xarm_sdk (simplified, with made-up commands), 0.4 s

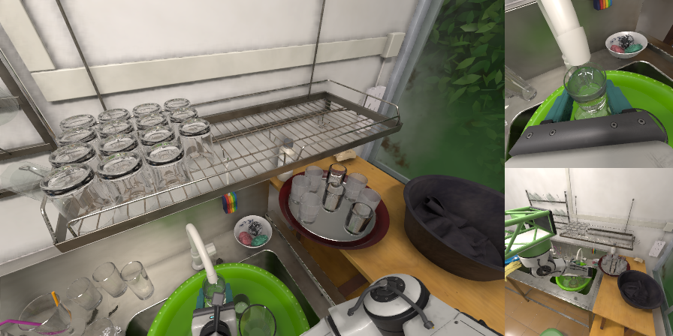R 797 203 388, 87 -7 -49, -8 -100 0, 60. Base. Head -15 38. Camera 526 173 1014, 76 -21 -62, -26 -97 0
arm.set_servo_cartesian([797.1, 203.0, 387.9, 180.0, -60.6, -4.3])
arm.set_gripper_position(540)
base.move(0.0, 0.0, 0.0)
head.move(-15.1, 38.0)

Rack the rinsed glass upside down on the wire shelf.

arm.set_servo_cartesian([752.6, 191.8, 393.6, 191.9, -48.1, -16.2])
arm.set_gripper_position(451)
base.move(0.0, 0.1, 0.0)
